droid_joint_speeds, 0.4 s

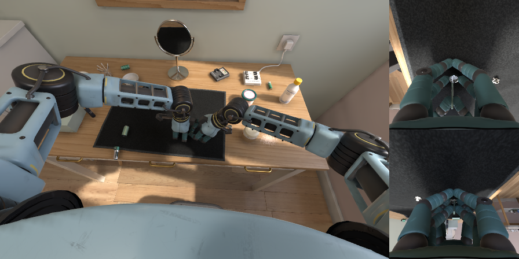R joints 54 30 -83 94 -104 50 57, 429 33 35, 1 57 -82, -100 1 0, 0, tips 19 -7 131, 19 6 130, -19 8 131, -19 -8 131. L joints 80 27 -110 95 -103 70 73, 432 96 20, 0 7 -100, 100 0 0, 0, tips 19 3 132, 19 -9 132, -19 -17 131, -19 16 131. Torso joints 685. Base. Head 6 60. Camera 120 7 618, 49 5 -87, 10 -100 0

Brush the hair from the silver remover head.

[0.00, -0.01, 0.00, 0.00, -0.01, 0.00, 0.01, 1.00, 0.000, 0.000, 0.000, 0.000, 0.000, 0.000, 0.000, 0.000, 0.000, 0.000, 0.000, 0.000, 0.00, 0.00, 0.00, 0.00, 0.00, 0.00, 0.00, 1.00, 0.000, 0.000, 0.000, 0.000, 0.000, 0.000, 0.000, 0.000, 0.000, 0.000, 0.000, 0.000, 0.000, 0.000, 0.000, 0.000, 0.00, 0.00]
